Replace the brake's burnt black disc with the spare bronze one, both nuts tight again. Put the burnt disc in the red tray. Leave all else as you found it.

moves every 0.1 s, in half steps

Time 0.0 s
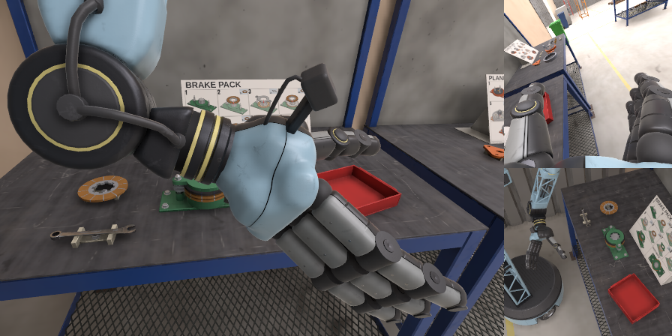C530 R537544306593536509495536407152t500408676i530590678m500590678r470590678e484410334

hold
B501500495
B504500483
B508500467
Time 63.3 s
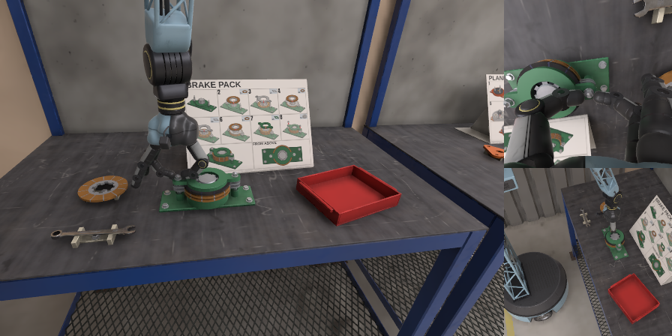C530 R458596400500600500400500500013t500482656i530600675m500519660r470599674e476421356

R500500500499604498500m500502500e452488516
R500498500499604498500
R499500498500604500500t500502502i500525482m500497500r500526483
R499500498500604500500t500504502m500495500
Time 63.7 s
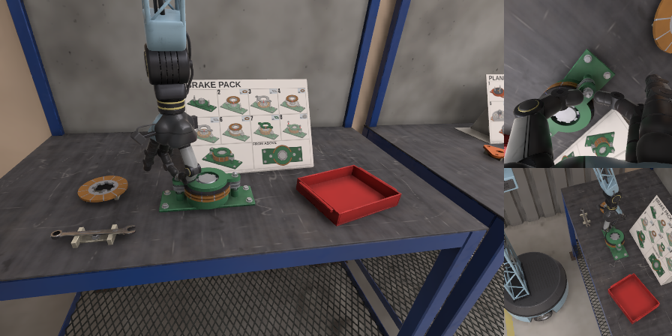C530 R458596400500600500433500574015t500481657i530613666m500519660r470613666e466419359

R499500498498602501500t500504501m500495500
R500500500497594499500t500499500m500495500
R498500501500572500500m500494499
R498500501500524500500t500501499i500499500m500497498r500500501
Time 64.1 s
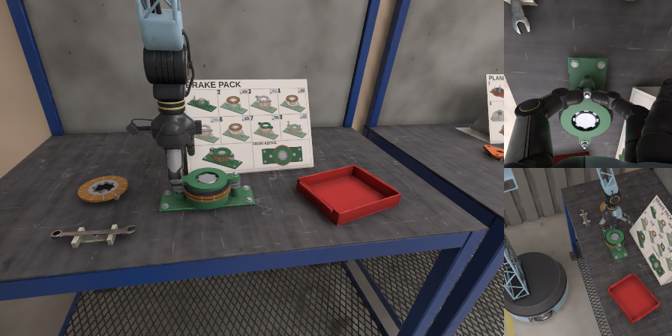C530 R458596400500600500486500599010t500481658i530625657m500514661r470624657e459418361

R499500498500474500500t500505498i500496503m500496497r500496504
R502500499500430500500t500507497i500493506m500494496r500493506
R500500500500404500500i500492506m500493496r500493506
R500500500500394500500i500492506m500491496r500492506
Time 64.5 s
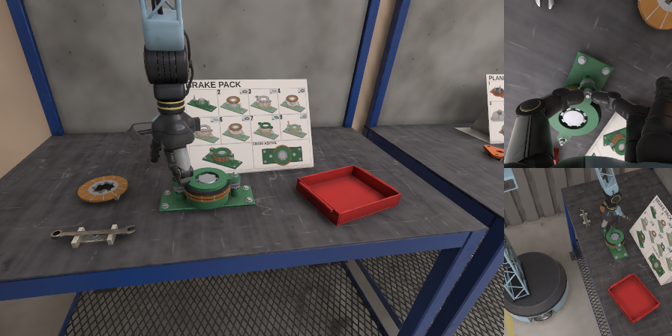C530 R457596400500600500439500579010t500482658i530616664m500515660r470618663e463418360

R500500500500394500500t500506497i500492506r500492506
R502500499500394500500i500492505m500491495r500492506
R502500499500394500500i500492505r500492505
R503500501501394502500i500492505r500492505
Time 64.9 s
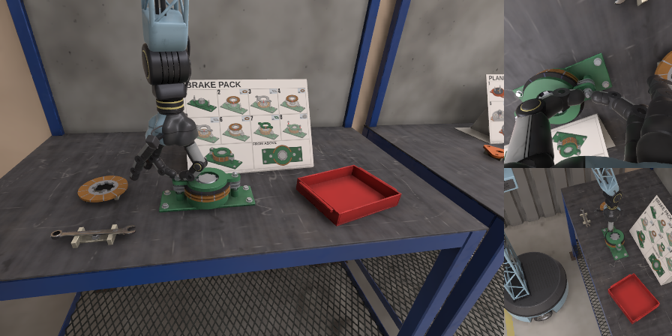C530 R457596400500600499401500516010t500482658i530607670m500515660r470607670e472420357

R503500501501396502500i500492505r500493504
R503500501501396502500i500492505r500493504e560522480
R503500501500398500500
R503500501500406500500
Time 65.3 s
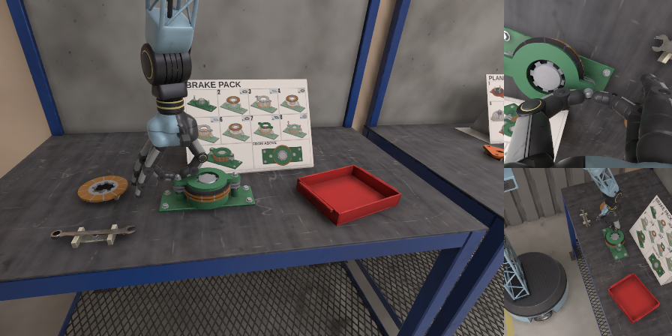C530 R457596399500600499416500446010t500483658i530599675m500516661r470600674e483424354

R503500501502424499500r500497501
R503500501501458502500e526514490
R503500501500486500500
Rm500489494r500497501
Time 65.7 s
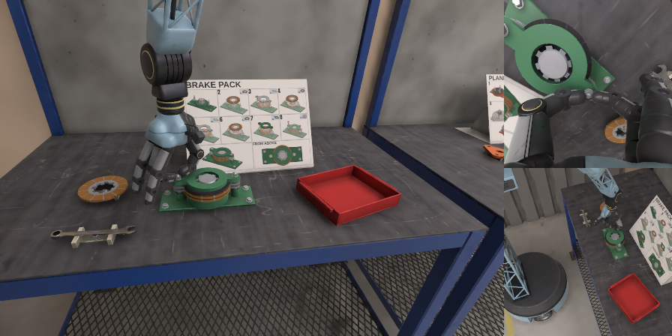C530 R457595399500600500434500425008t500485657i530598676m500516661r470597675e488426352

Rt500502499
Rm500490495
R503500501501514502500t500501500m500496498r500501500
R503500501500530500500t500499500m500501500
